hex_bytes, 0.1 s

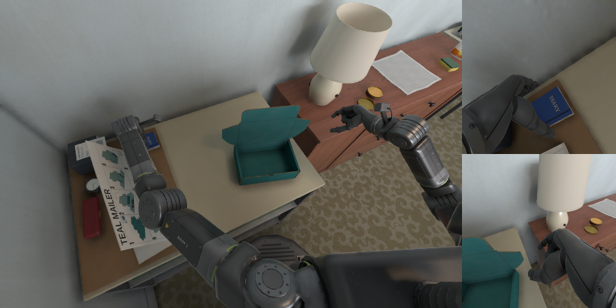R 394 587 474, -61 77 19, 29 0 96, 34, tips 15 13 124, 15 80 126, 6 44 74, -10 40 66, -22 39 59. L -353 753 511, 0 100 1, 46 1 -89, 96, tips 15 12 123, 21 -104 125, 4 -106 125, -13 -106 122, -28 -105 102. Base. Camera 1629, 3 87 50, 100 -4 0

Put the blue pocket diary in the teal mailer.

800800800800800800A67800800800800800800800800800800800800800800800800800800800800800000800800800800800800800800800800800800800800800800800800
